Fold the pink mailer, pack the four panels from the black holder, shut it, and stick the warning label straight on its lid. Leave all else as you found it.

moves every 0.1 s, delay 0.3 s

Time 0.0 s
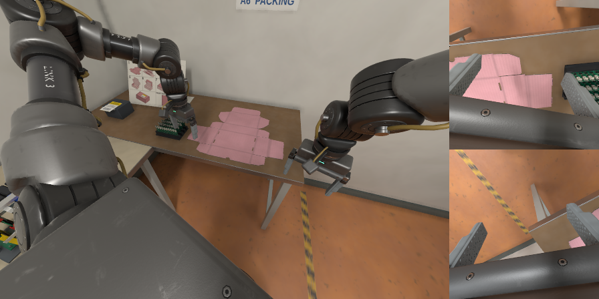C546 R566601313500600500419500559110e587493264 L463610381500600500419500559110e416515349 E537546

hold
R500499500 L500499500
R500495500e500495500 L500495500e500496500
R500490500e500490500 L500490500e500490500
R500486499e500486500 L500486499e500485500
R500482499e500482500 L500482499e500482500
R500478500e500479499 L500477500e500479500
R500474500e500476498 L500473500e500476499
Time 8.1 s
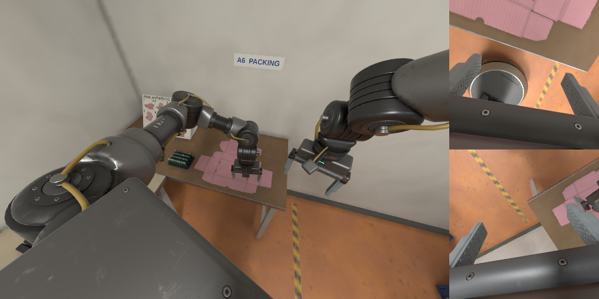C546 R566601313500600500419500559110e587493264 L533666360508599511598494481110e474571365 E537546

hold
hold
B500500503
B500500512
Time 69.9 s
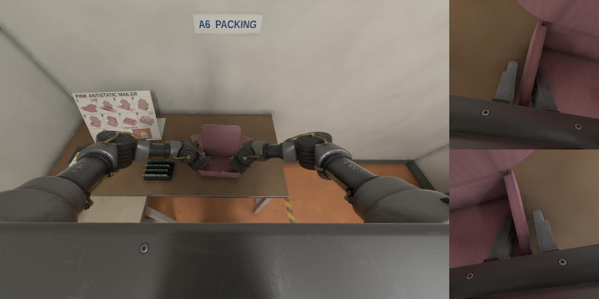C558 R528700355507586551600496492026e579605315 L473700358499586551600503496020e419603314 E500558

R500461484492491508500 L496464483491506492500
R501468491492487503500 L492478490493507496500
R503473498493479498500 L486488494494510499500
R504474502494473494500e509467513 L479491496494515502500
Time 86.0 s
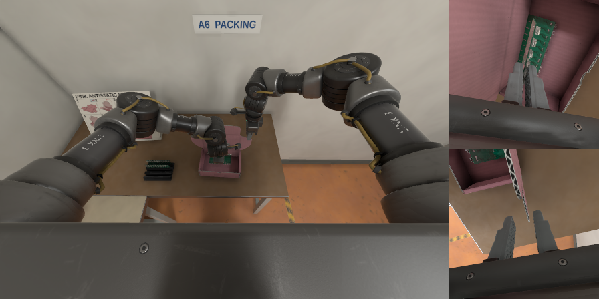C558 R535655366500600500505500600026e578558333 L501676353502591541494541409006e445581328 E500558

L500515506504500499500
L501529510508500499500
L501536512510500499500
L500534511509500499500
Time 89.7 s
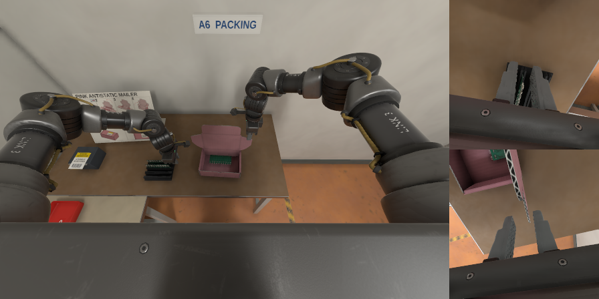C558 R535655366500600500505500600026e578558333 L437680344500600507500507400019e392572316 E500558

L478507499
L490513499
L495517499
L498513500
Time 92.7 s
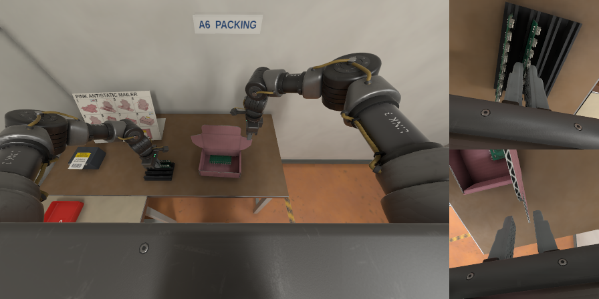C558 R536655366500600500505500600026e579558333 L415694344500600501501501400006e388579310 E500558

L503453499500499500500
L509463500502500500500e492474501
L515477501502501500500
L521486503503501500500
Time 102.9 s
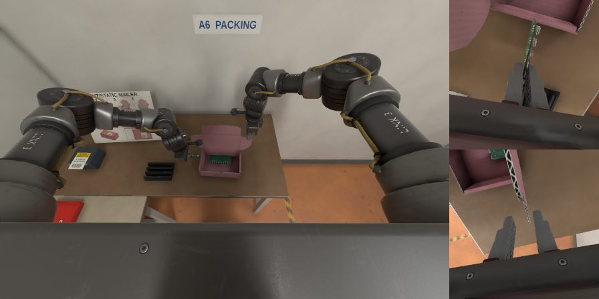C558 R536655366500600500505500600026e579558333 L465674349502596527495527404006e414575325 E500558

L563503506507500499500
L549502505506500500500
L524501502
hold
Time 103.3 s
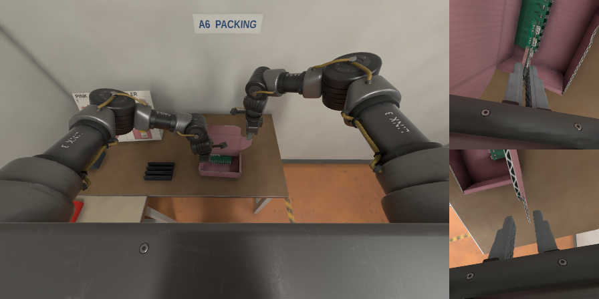C558 R535655366500600500505500600026e579558333 L488675352502593536495536407006e433578328 E500558

hold
hold
hold
L501521508507500499500
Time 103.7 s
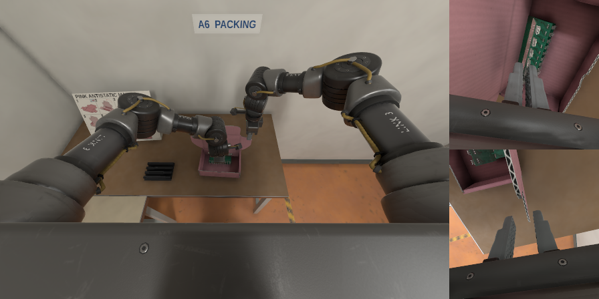C558 R535655366500600500505500600026e578558333 L501676353502591541495541409006e445581328 E500558

L501541516513500499500
L500545515512500499500
L499532511508501499500
L499517505
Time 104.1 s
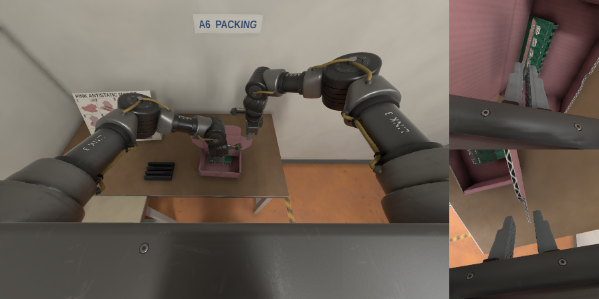C558 R535655366500600500505500600026e579558333 L501681355502589546495546411006e446587326 E500558

L500506501502500500500
hold
hold
L500501499500500500520
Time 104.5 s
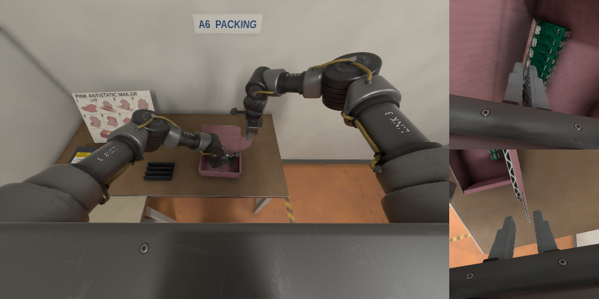C558 R536655366500600500505500600026e579558333 L501693359503584554495554416006e449592323 E500558

L499502497499500500500
L499505493497500500500
L499507490494500500500
L499509488488500501500
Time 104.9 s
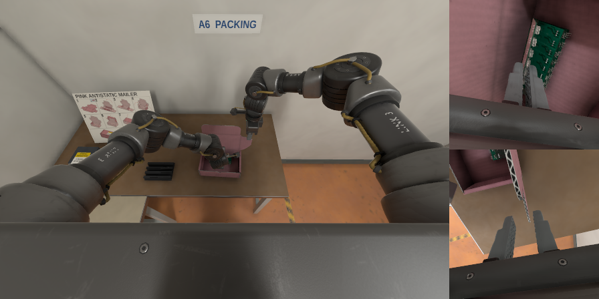C558 R535655366500600500505500600026e579558333 L501693359503584555495555416016e449593323 E500558

L499509489484500501500
L500505488485500501500
L498497487488500501500
L495475489491500501500
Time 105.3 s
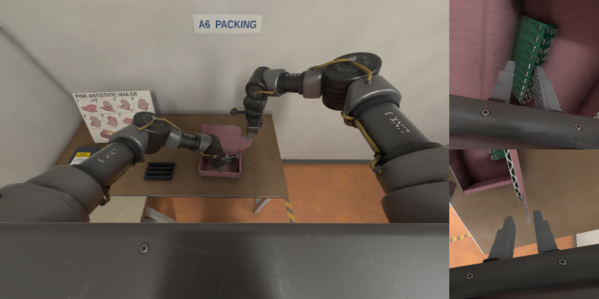C558 R536655366500600500505500600026e579558333 L501696355502590544495544410026e449593322 E500558

L490454492492500500500
L482447496493501499500
L474453499493501498500
L464458504493501496500
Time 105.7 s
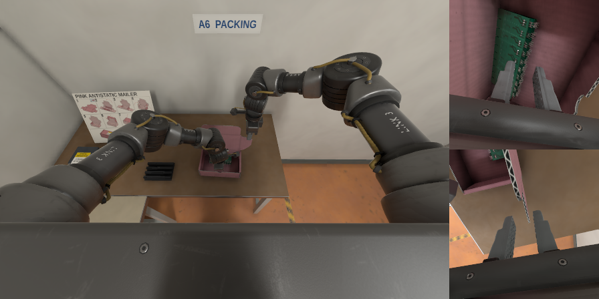C558 R535655366500600500505500600026e579558333 L499691350502596529494529404026e445587325 E500558

L457462508493501495500
L452464511493501495500
L454465513492501496500
L463467519492500498500
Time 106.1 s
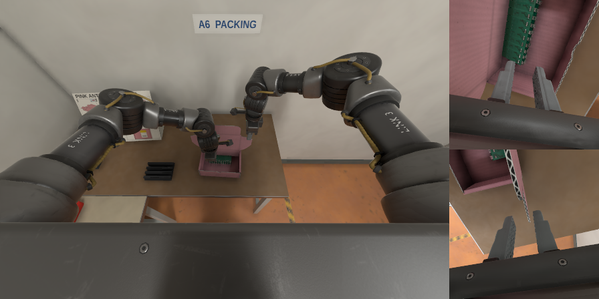C558 R535655366500600500505500600026e578558333 L487672350506598519494520402026e426573329 E500558

L475473525493500502500
L486478532493500506500
L494482535493500509500
L498490526495499507500
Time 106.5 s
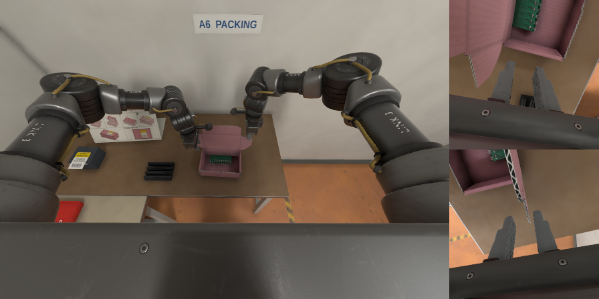C558 R536655366500600500505500600026e579558333 L471658357511599509494509401026e414563328 E500558

L500497515498499504500
L498505506500500502500
L497508503
L498507501500500501500
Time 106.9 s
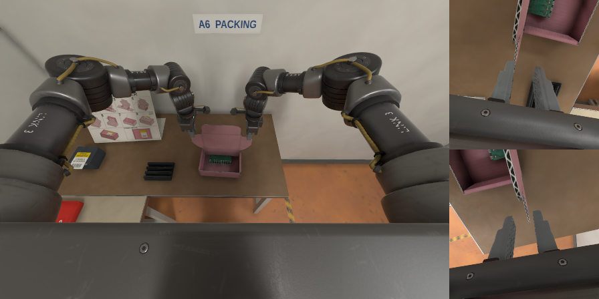C558 R535655366500600500505500600026e578558332 L467652368502600500494500400026e425558331 E500558

hold
hold
L501500500
R500501499 L500502500
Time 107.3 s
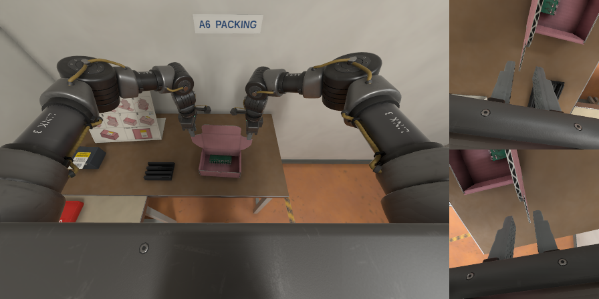C558 R536655366500600500505500600026e579558333 L467654370500600500494500400026e428559331 E500558

R500509500499501500500 L500510501499500500500
R501518502 L500519501
R501521502 L501522501499500500500
R501519501 L501519501
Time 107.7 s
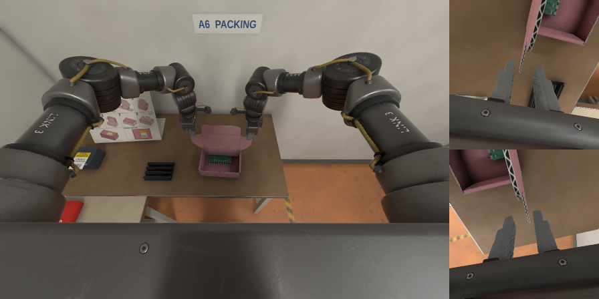C558 R535655366500600500506500600026e578559333 L467655370500600500494500400026e429561331 E500558

R500511500500500500500 L501510500
hold
L499500499
hold
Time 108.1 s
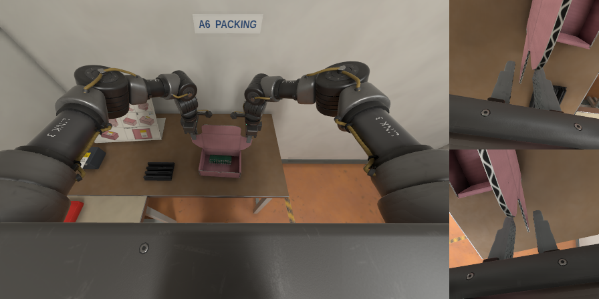C558 R536663366500600499506501600026e576564332 L467663370500600498494498400026e432566331 E500558

R501499500500500500494 L500500500500500500494
hold
R500500500
R500500500500500500494 L500499500500500500494
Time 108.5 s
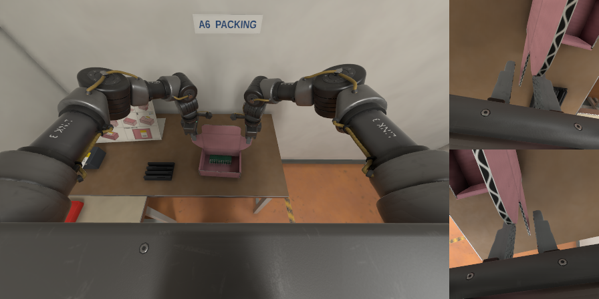C558 R536664366500600499506501600026e576564332 L467663371500600499494499400026e432566331 E500558

L500499500500500500494
R500500500500500500495 L500500500500500500494
L500500500500500500495
R500500500500500500497 L500500500500500500496
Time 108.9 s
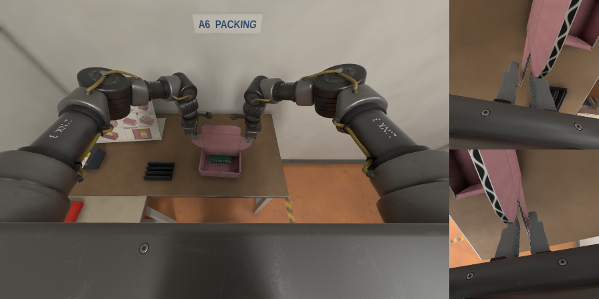C558 R536664366500600499506501600014e576564332 L467663371500600499494499400018e432566331 E500558

L500500500500500500497
hold
R500500499500500500497 L500500499500500500497
hold
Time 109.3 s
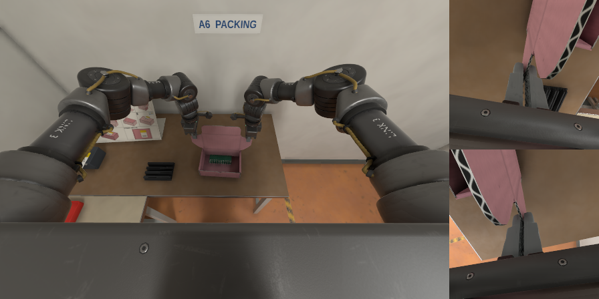C558 R536664366500600499506501600002e576564332 L467663371500600498494498400003e432566331 E500558

R500500499500502500500 L500500499500497500500
R499500495501514500504 L500500495501486500504
R498500490502527500500 L500500490502473500500
R495500486502539500500 L502500485502462500500
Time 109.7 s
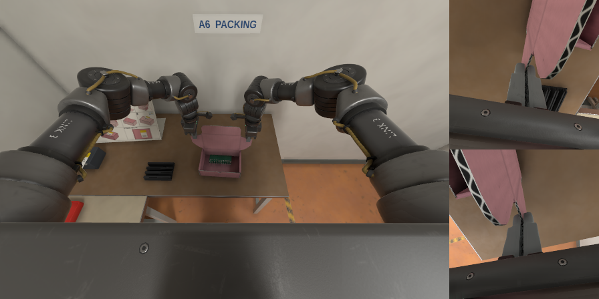C558 R536664366500600499507501600002e576564332 L467663370500600498494498400002e432566331 E500558

R493500484502545500500 L505500483502455499500
R490501485502548501500 L508501484502452499500
R488501486503548502500 L510501485502452498500
R487502487504547502500e500509498 L512502486504453497500e493506497
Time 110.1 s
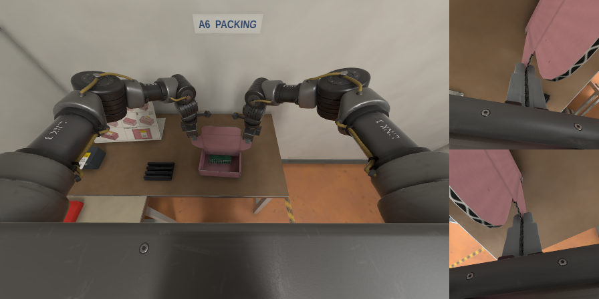C558 R535664362500600501547499588002e580568331 L468663366500600501535501406002e426569329 E500558

R486503488506545503500e497504499 L512503486506455496500e494505498
R486504488509541504500e498506499 L512504486508459495500e492510495
R487505487512536504500 L511506486511464494500
R490509486517527504500 L508509484516473494500
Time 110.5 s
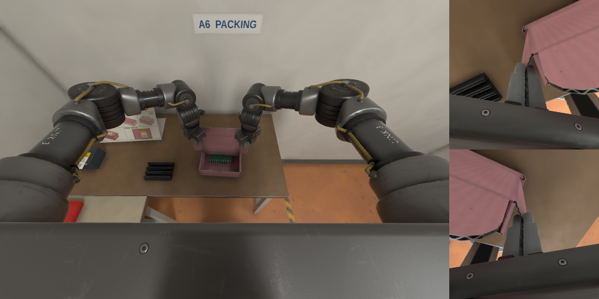C558 R530664356501600507592497539002e581572330 L472664360500600507586503450002e423573328 E500558

R493512484521518503500 L505513482521482494500
R496516482525509501500 L502517481524491495500
R497518481526503500500e479524493 L500519481526497496500e483536480
R498518484524500499500e471520494 L499518484524500498500e485532481
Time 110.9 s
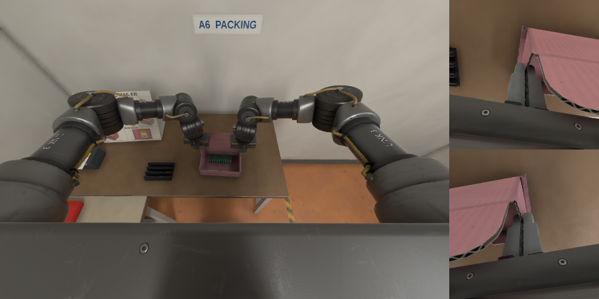C558 R526667351502596527600500494002e580579329 L476667354501596527600501494002e418581324 E500558

R498516488521500498500e468523491 L499517487521500498500e492517489
R498511493515500499500 L499513492515500499500e499501499
R499506497 L499507496
R501502500502500500500
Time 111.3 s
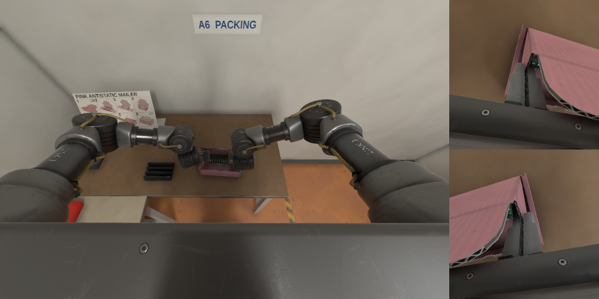C558 R525674344504581559599503489002e570589326 L476674348503580559600497499002e413593318 E500558

hold
R500499501
hold
hold
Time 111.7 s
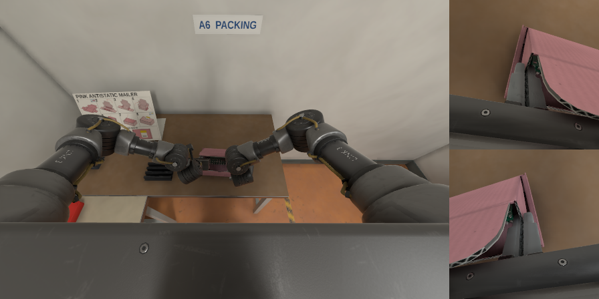C558 R524677343504575567599504490002e567592324 L476677346504574567600496498002e413592318 E500558

hold
L500500500500500500520
hold
hold
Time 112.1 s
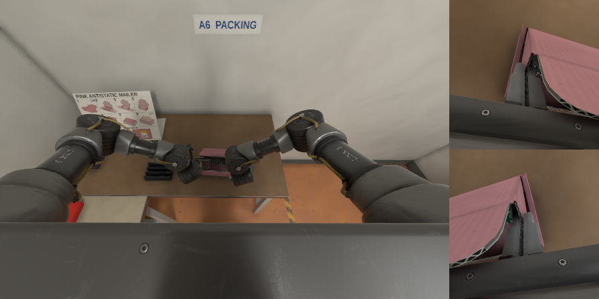C558 R524677343504575567599504489002e567592324 L476677346504574567600496498002e413592318 E500558

hold
L500499499499500500500
L500492492497502498500
L499485486496504496500
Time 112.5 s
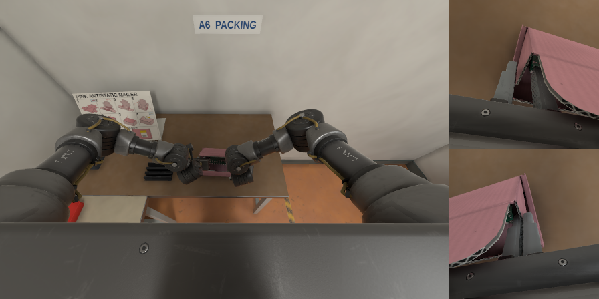C558 R524677343504574567599504490002e567592324 L476677346504574567600496498022e413592319 E500558

L497486488496504496500
L495492493496503496500
L487497499493505494500
L479498501489507489500
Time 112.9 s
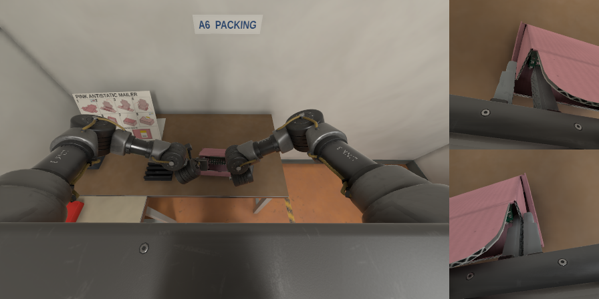C558 R524677343504575567599504490002e567592324 L475673342509577564600493495022e408589318 E500558

L479496502484506483500
L485495500480503477500
L492494499476500472500
L498493498473498470500
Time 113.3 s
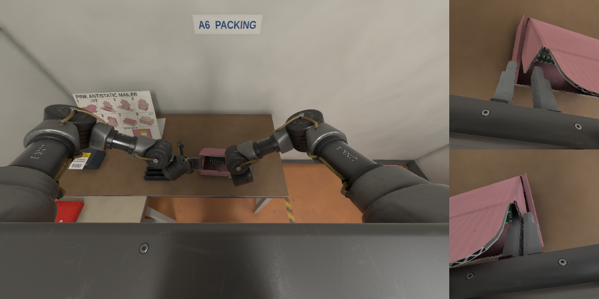C558 R524677343504575567599504490002e566592324 L470671342519581555598484490022e398581317 E500558

L500492499471497469500
L501491500471496468500
L500490500471496468500
L499489499472496469500
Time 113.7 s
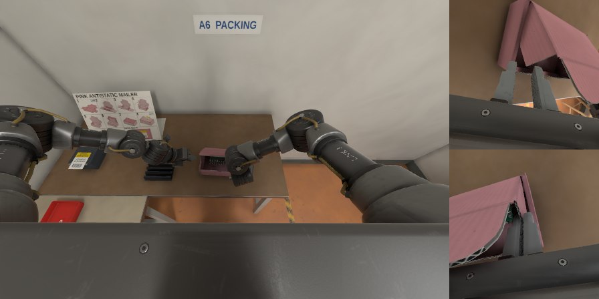C558 R524677343504574567599504490002e567592324 L467669341555580525582443503022e381575307 E500558

L499488500472497469500
L499487501472497468500
L500487502473497470500
L499488501475497472500
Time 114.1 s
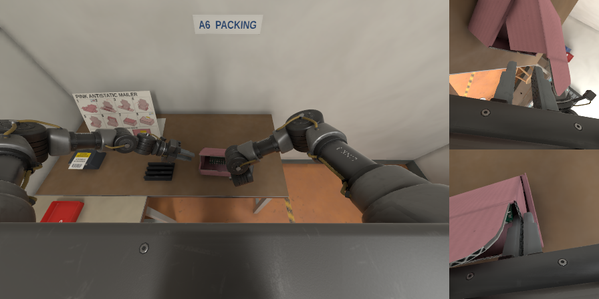C558 R524677343504574567599504490002e567592324 L467664341585553501548421537022e380584301 E500558

L502491501480497478500
L507494500486498484500
L518495499492499491500
L525498498497499496500
